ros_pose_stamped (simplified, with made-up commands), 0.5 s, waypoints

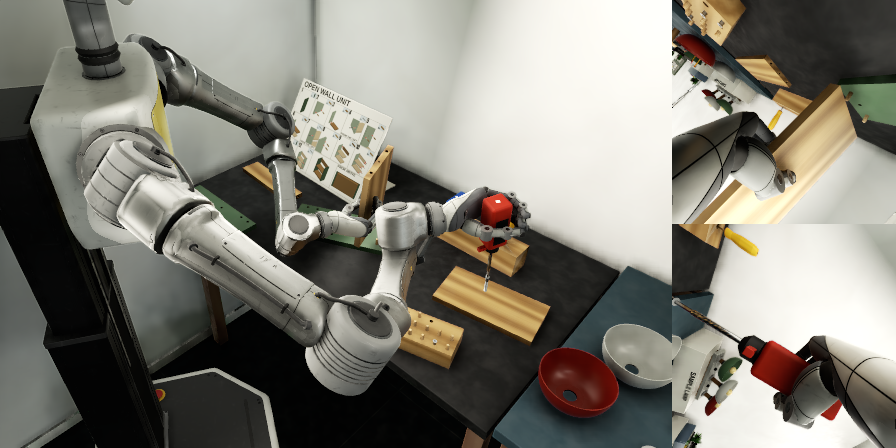R 743 -274 1134, 71 -71 -3, 70 69 19, 0, tips 17 39 130, 24 60 133, 5 48 129, -12 58 130. L 586 122 945, 68 71 17, -71 60 36, 10, tips 16 -37 133, 19 -64 135, 6 -62 135, -12 -59 130. Base. Camera 204 -923 1736, 21 76 -61, 96 -27 0
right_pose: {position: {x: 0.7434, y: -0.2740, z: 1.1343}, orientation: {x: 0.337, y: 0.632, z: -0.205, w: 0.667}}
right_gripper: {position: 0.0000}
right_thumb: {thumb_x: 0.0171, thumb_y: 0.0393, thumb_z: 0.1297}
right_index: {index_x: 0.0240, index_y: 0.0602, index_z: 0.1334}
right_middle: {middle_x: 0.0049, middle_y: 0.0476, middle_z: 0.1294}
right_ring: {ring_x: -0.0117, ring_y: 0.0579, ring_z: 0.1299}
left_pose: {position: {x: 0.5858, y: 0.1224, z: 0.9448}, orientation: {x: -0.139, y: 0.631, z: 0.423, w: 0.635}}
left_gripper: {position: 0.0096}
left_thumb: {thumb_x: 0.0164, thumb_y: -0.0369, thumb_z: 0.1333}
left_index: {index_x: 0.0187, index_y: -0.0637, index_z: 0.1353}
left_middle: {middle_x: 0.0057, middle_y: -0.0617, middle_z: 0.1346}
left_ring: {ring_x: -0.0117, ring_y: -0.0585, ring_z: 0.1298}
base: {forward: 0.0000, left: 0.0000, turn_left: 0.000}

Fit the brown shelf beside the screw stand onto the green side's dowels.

right_pose: {position: {x: 0.7431, y: -0.2738, z: 1.1350}, orientation: {x: 0.338, y: 0.634, z: -0.204, w: 0.665}}
right_thumb: {thumb_x: 0.0101, thumb_y: 0.0578, thumb_z: 0.1237}
right_index: {index_x: 0.0229, index_y: 0.0498, index_z: 0.1301}
right_middle: {middle_x: 0.0053, middle_y: 0.0427, middle_z: 0.1255}
right_ring: {ring_x: -0.0109, ring_y: 0.0548, ring_z: 0.1286}
left_pose: {position: {x: 0.6338, y: 0.1669, z: 0.9562}, orientation: {x: -0.288, y: 0.608, z: 0.353, w: 0.651}}
left_gripper: {position: 0.0000}
left_thumb: {thumb_x: 0.0114, thumb_y: -0.0700, thumb_z: 0.1173}
left_index: {index_x: 0.0214, index_y: -0.0402, index_z: 0.1252}
left_middle: {middle_x: 0.0055, middle_y: -0.0522, middle_z: 0.1301}
left_ring: {ring_x: -0.0116, ring_y: -0.0558, ring_z: 0.1287}
base: {forward: -0.0001, left: -0.0002, turn_left: 0.000}
